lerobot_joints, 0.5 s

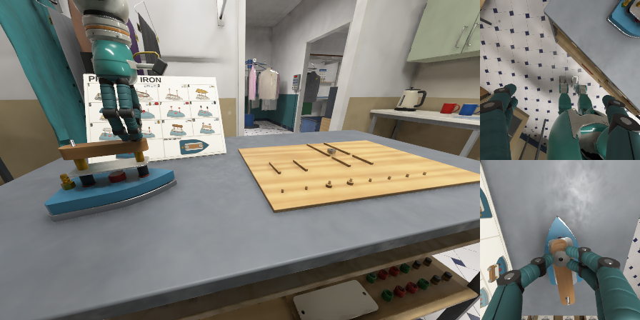R joints 128 -18 126 85 80 84 -4, 535 -191 140, 0 1 -100, -81 58 1, 17, tips 0 -18 145, 12 16 146, -12 17 147. L joints 101 64 -44 119 -62 111 -4, 338 155 308, 0 0 -100, 0 -100 0, 126, tips 0 75 145, 12 -74 147, -12 -74 147. Torso joints 467. Base. Head -52 23. Camera 165 -73 212, 57 -72 -39, -78 -62 0
{"right_j1.pos": 128.1, "right_j2.pos": -17.8, "right_j3.pos": 125.7, "right_j4.pos": 85.4, "right_j5.pos": 80.1, "right_j6.pos": 84.1, "right_j7.pos": -3.8, "right_grip.pos": 14, "right_thumb_x.pos": 0.0, "right_thumb_y.pos": -18.0, "right_thumb_z.pos": 145.3, "right_index_x.pos": 11.5, "right_index_y.pos": 15.8, "right_index_z.pos": 145.9, "right_middle_x.pos": -11.5, "right_middle_y.pos": 16.6, "right_middle_z.pos": 146.5, "left_j1.pos": 101.3, "left_j2.pos": 63.6, "left_j3.pos": -44.4, "left_j4.pos": 119.2, "left_j5.pos": -62.5, "left_j6.pos": 111.5, "left_j7.pos": -3.7, "left_grip.pos": 100, "left_thumb_x.pos": 0.0, "left_thumb_y.pos": 75.1, "left_thumb_z.pos": 145.4, "left_index_x.pos": 11.5, "left_index_y.pos": -74.0, "left_index_z.pos": 146.6, "left_middle_x.pos": -11.5, "left_middle_y.pos": -74.0, "left_middle_z.pos": 146.6, "t1.pos": 467.1, "forward.pos": 0.0, "left.pos": 0.0, "turn_left.pos": 0.0, "pan.pos": -51.6, "tilt.pos": 23.0}

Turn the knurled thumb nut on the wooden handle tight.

{"right_j1.pos": 126.7, "right_j2.pos": -18.9, "right_j3.pos": 122.8, "right_j4.pos": 85.6, "right_j5.pos": 81.7, "right_j6.pos": 86.2, "right_j7.pos": 55.8, "right_grip.pos": 2, "right_thumb_x.pos": 0.0, "right_thumb_y.pos": -5.5, "right_thumb_z.pos": 140.6, "right_index_x.pos": 11.5, "right_index_y.pos": 7.6, "right_index_z.pos": 143.3, "right_middle_x.pos": -11.5, "right_middle_y.pos": 7.5, "right_middle_z.pos": 143.6, "left_j1.pos": 101.3, "left_j2.pos": 63.6, "left_j3.pos": -44.4, "left_j4.pos": 119.2, "left_j5.pos": -62.5, "left_j6.pos": 111.5, "left_j7.pos": -3.7, "left_grip.pos": 100, "left_thumb_x.pos": 0.0, "left_thumb_y.pos": 75.1, "left_thumb_z.pos": 145.4, "left_index_x.pos": 11.5, "left_index_y.pos": -74.0, "left_index_z.pos": 146.6, "left_middle_x.pos": -11.5, "left_middle_y.pos": -74.0, "left_middle_z.pos": 146.6, "t1.pos": 467.0, "forward.pos": -0.1, "left.pos": 0.0, "turn_left.pos": 0.0, "pan.pos": -51.5, "tilt.pos": 22.9}
